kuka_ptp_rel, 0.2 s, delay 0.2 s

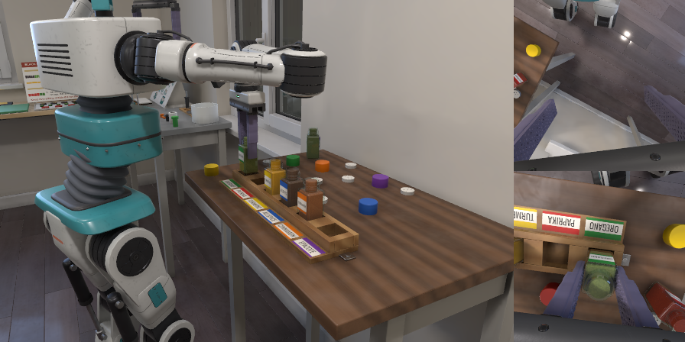R joints 78 69 -77 139 -91 95 -89, 302 -251 96, 0 0 -100, 37 93 -1, 42. L joints 130 38 -85 109 -49 106 -84, 315 140 359, 0 0 -100, -30 95 0, 128. Torso joints 390. Base. Camera -468 -1007 412, 69 65 -33, 68 -73 -2

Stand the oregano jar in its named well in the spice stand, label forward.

R: PTP_REL {A1 -0.63, A2 0.03, A3 -0.39, A4 -0.01, A5 -0.89, A6 -0.49, A7 -0.06}
R: GRIP(34.3)
